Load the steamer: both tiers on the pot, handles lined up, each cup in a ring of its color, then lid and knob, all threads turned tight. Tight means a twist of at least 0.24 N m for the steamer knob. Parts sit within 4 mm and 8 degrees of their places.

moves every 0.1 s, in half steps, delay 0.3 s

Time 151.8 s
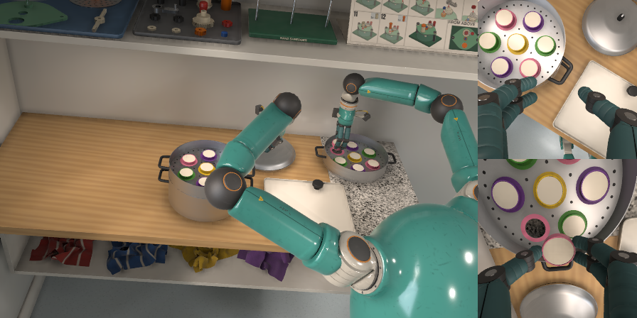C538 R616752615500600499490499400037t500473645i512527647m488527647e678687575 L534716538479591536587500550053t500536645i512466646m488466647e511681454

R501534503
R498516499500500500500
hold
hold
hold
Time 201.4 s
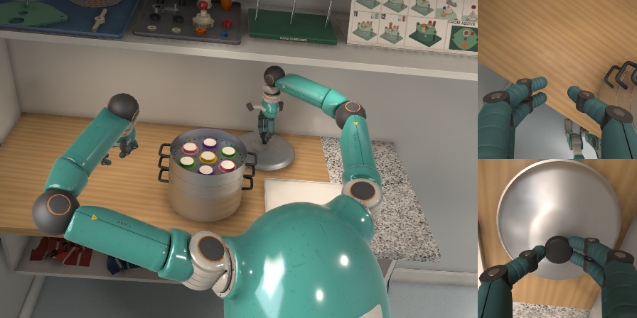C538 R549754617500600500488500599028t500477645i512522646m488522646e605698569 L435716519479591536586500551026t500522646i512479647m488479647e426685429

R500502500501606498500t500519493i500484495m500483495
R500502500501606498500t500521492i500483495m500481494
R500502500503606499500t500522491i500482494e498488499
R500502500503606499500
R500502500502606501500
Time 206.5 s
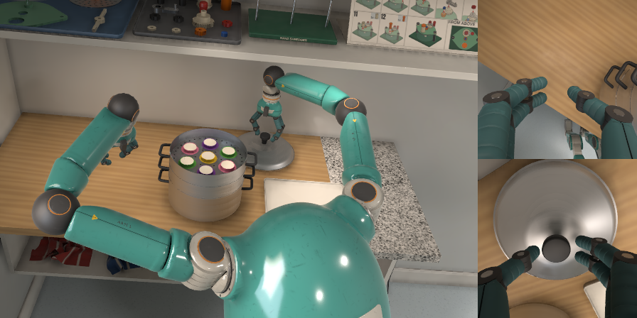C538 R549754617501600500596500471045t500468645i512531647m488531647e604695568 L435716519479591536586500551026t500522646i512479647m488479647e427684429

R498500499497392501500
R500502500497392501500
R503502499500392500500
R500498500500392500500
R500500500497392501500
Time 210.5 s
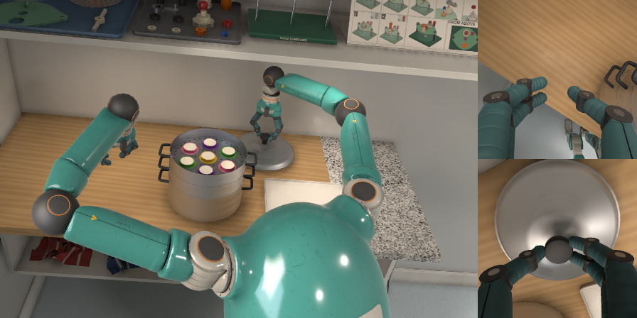C538 R549755618500600500594500465028t500477645i512522646m488522647e604696568 L435716519479591536586500551026t500522646i512479647m488479647e426685429

R500500500500536500500
R500500500500524500500
hold
hold
R499500502500512500500t500517493i500487495m500483494
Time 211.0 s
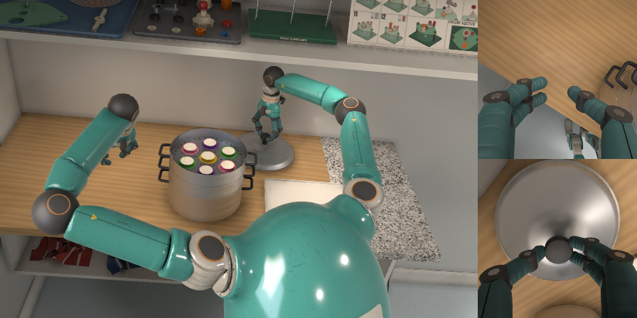C538 R549755618500600500576500434028t500477645i512522646m488522647e603694568 L435716519479591536586500551026t500522646i512479647m488479647e426684429

R499500502500524500500t500520492i500485495m500481493
R500500500501534498500t500521492i500484495
R500500500501540498500
R500500500500542500500
R500500500500542500500
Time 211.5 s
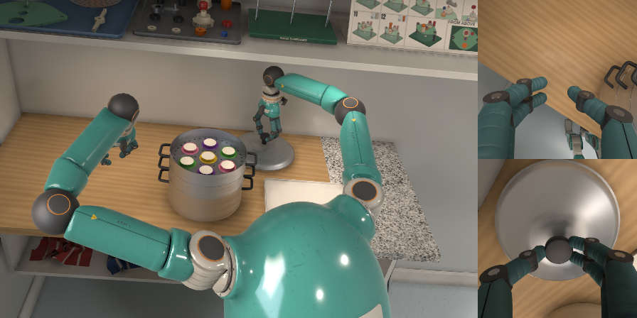C538 R549755618500600500567500426027t500478644i512522646m488522647e603694568 L435716519479591536586500551026t500522646i512479647m488479647e426684429

R500500500500542500500
R500500500502542501500
R500500500502542501500
R502500501500542500500e497492498
R502500501500542500500
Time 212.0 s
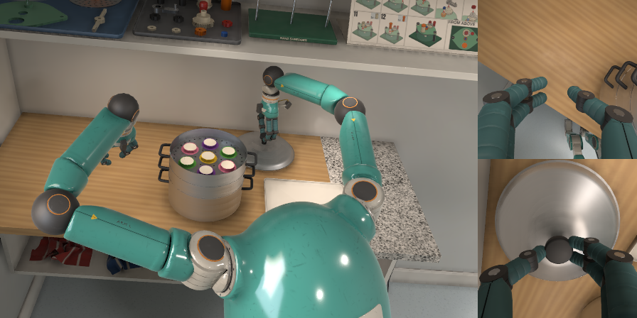C538 R549755618500600500535500406027t500478645i512522646m488522647e603694568 L435716519479591536586500551026t500522646i512479647m488479647e426684429

R500500500501542498500
R500500500501544498500t500518493i500486495m500483494
R500500500500540500500t500519492i500485495m500482493
R500500500500524500500t500521491m500481493
hold
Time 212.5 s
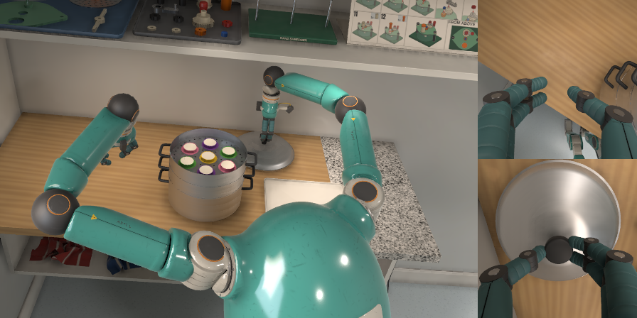C538 R549755618500600500496500400027t500478645i512521646m488522646e603693567 L435716519479591536586500551026t500522646i512479647m488479647e426685429

R500500500500502500500
hold
hold
R500504500
R500510500500502500500
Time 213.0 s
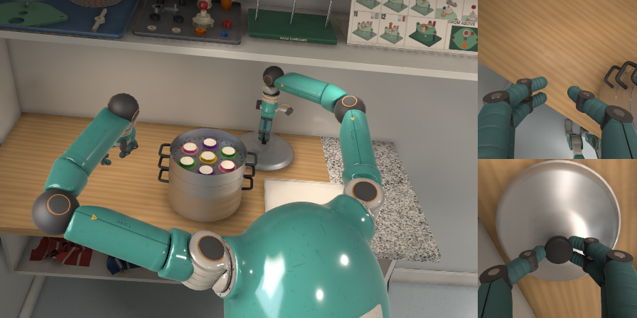C538 R549755618500600500477500403027t500478644i512521646m488522646e602692567 L435716519479591536586500551026t500522646i512479647m488479647e426685429

R500512500500506500500
R500512500500508500500
R500512500500510500500
R500512500501510498500
R500512500499510497500
R499512502498510499500
R499512502500512500500
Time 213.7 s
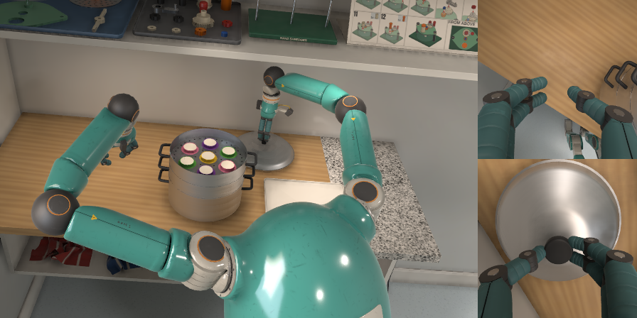C538 R549755618500600500473500404027t500478644i512521646m488522646e603692567 L435716519479591536586500551026t500522646i512479647m488479647e426685429

R500512500500512500500
R500512500500510500500
R499512502500510500500
R499512502501510498500
R499512502499510497500
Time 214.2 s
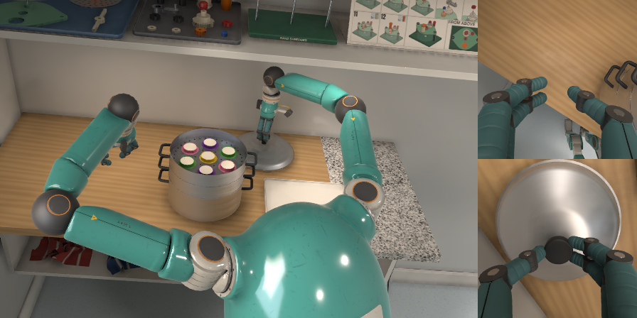C538 R549755618500600500464500407027t500478644i512521646m488522646e603692567 L435716519479591536586500551026t500522646i512479647m488479647e426685429

R499512502498508499500
R499512502500508500500
hold
R500512500500506500500
hold
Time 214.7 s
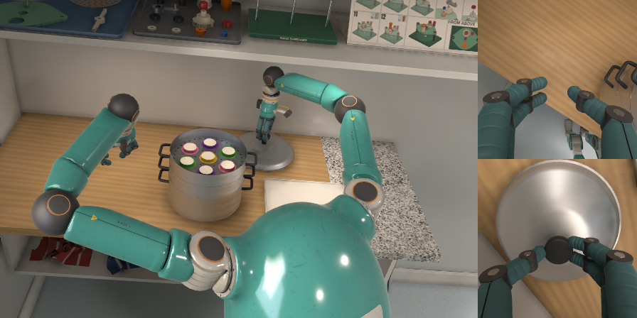C538 R549755618500600500458500409027t500478644i512521646m488522646e602692567 L435716519479591536586500551026t500522646i512479647m488479647e426685429

hold
R499512502499506497500
hold
R499512502500506500500
hold
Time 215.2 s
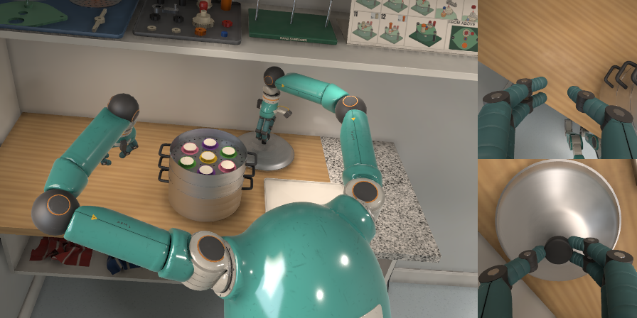C538 R549755618500600500456500410027t500477644i512521646m488522646e603692567 L435716519479591536586500551026t500522646i512479647m488479647e426685429

R502512501500506500500
hold
hold
R502510501t500516495i500489497m500486496
R499508502499498497500t500505499i500496499m500495499
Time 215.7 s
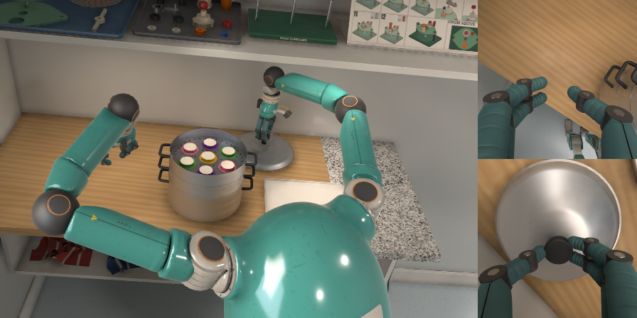C538 R549755618500600500453500412027t500478644i512521646m488522646e603692567 L435716519479591536586500551026t500522646i512479647m488479647e426685429

R499504502499496497500t500499500i500501500m500501500
R502502501500494500500t500498500i500502500m500502500
R502502501500494500500t500497500i500503500m500503500
R502502501500488500500t500496500i500504500m500504500
R500500500500458500500t500491500i500511500m500510500
R500500500500424500500i500509500
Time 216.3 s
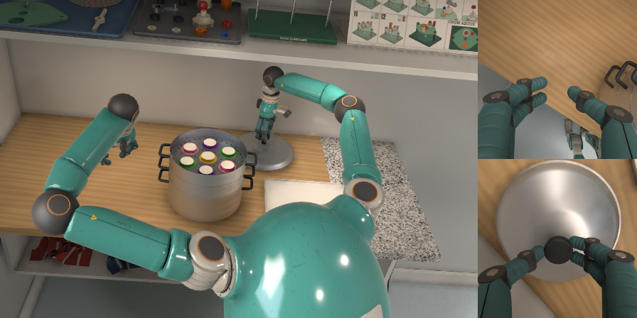C538 R549755618500600500455500411031t500475645i512523646m488524646e602692567 L435716519479591536586500551026t500522646i512479647m488479647e426685429

R500500500498408499500m500506500
R500502500498404499500t500497501m500502500e498500499
R498500499499402502500
R500500500499404502500
R502500501498404499500
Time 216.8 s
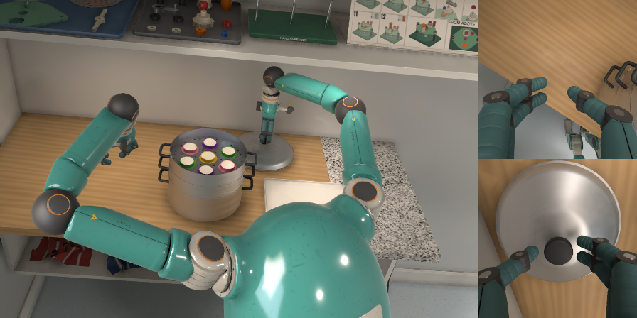C538 R549755618501600500502500400050t500466645i512533646m488534647e603693568 L435716519479591536586500551026t500522646i512479647m488479647e426685429

R500502500498404499500
R498500499499402502500
R500500500499402502500
R502500501500404500500
R500502500498404499500
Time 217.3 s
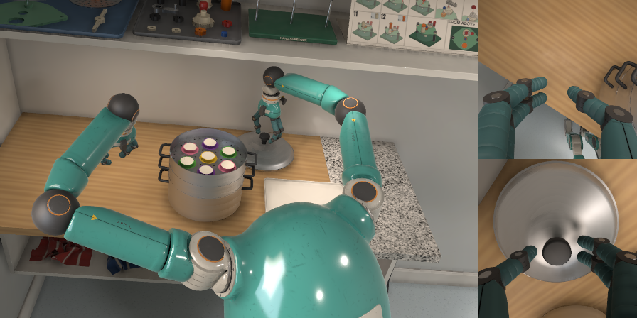C538 R549755618501600500579500439052t500465646i512534646m488534646e603695568 L435716519479591536586500551026t500522646i512479647m488479647e426685429

R500502500498402499500e502502501
R500502500502408501500
R501498498515444503500
R501500496529480507500
R501498496537498510500
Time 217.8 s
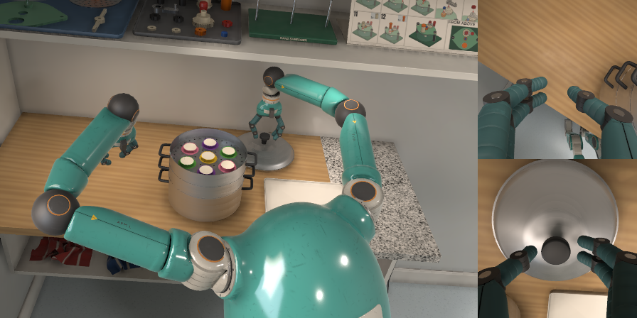C538 R549755618501600500597499524052t500465646i512534646m488534646e604696568 L435716519479591536586500551026t500522646i512479647m488479647e426685429

R501498496538500511500
R498498496538500511500
R498500496536500512500
R499502497536500512500
R501502496537500510500
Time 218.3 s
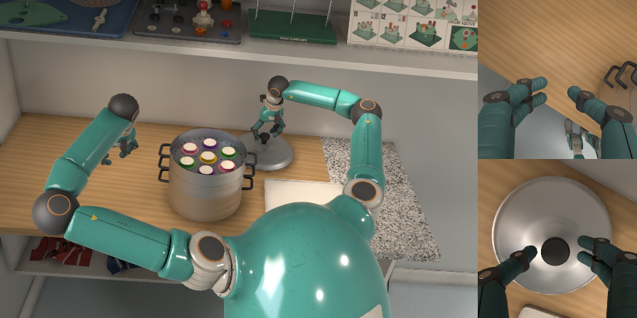C538 R549755617494597525588494547052t500465646i512534646m488534646e617694566 L435716519479591536586500551026t500522646i512479647m488479647e426685429

R501502496538500511500
R499500497538500511500e524502492
R499502497538500511500
R497500498537500510500
R499502497537500510500
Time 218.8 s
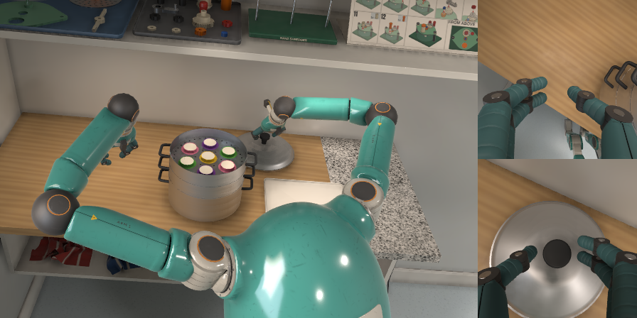C538 R548754617485581556589487543052t500465646i512534646m488534646e627694564 L435716519479591536586500551026t500522646i512479647m488479647e426685429

R498502499534500511500
R498500499522500507500
hold
hold
hold
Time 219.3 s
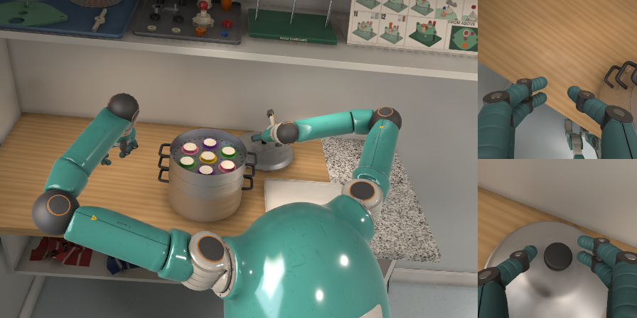C538 R548754617478556580591482538052t500465646i512534646m488534646e630698564 L435716519479591536586500551026t500522646i512479647m488479647e426685429

R498502499t500509500i500492500m500492500
R498502496t500512500i500488500m500488500
Rt500513500i500489500m500488500
Rt500511499i500489500m500492500
Rt500501499i500501500m500499499
Rt500505497i500499499m500494498
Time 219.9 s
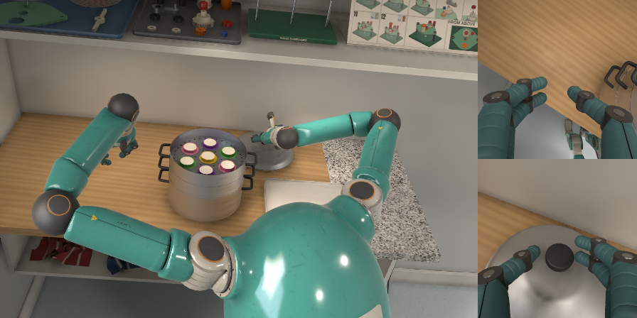C538 R548754616478553581591481537039t500471646i512528646m488528647e630699564 L435716519479591536586500551026t500522646i512479647m488479647e426685429

R500500500502500501500t500511495i500496497m500489496
R500496500t500512495i500493497
R500490500t500513496i500492498m500486496
R501482498500498500500
R509468494500492500500i500497500m500485496
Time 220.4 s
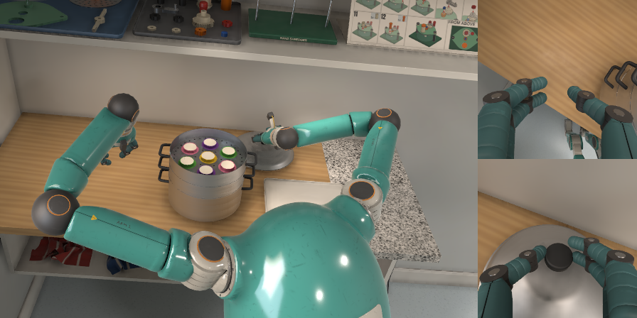C538 R547754616477553582591481537028t500478645i512520645m488525647e630699564 L435716519479591536586500551026t500522646i512479647m488479647e426685429

R518454491500486500500t500512496i500498500m500484496
R527434484500478500500
R531418479500472500500
R527410474500468500500m500482495
R519410472498468499500
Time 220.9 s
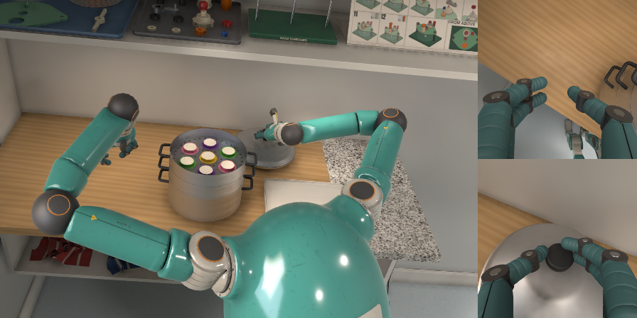C538 R549748615473553580589482542022t500480644i512513643m488526647e635696561 L435716519479591536586500551026t500522646i512479647m488479647e426685429

R504408469498468499500
R492410468500468500500
R478414464500468500500
R468420462500468500500
R456428458500468500500
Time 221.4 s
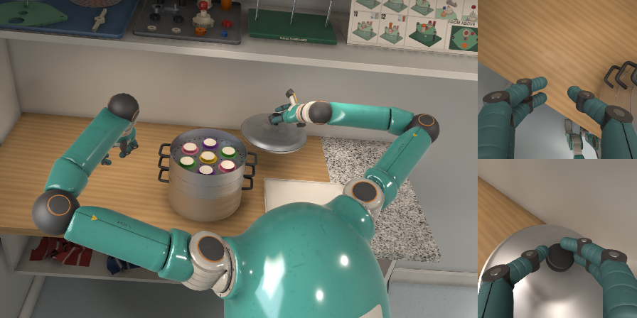C538 R554725608452553569574482565022t500480644i512512643m488526647e653691548 L435716519479591536586500551026t500522646i512479647m488479647e426685429

R449438454499466497500e480478508
R440458446499466497500
R435476440500468500500
R431492437500468500500
R433498438500468500500
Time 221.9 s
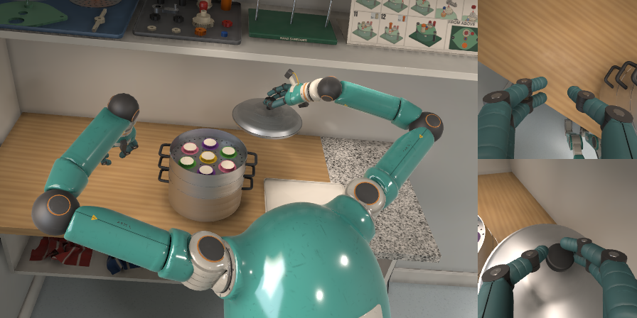C538 R544704596433553552551482584022t500480644i512512643m488526647e653687546 L435716519479591536586500551026t500522646i512479647m488479647e426685429

R433500438499470502500
R438500445499472502500
R454506457500478500500e469488513
R468508472500486500500
R484504484
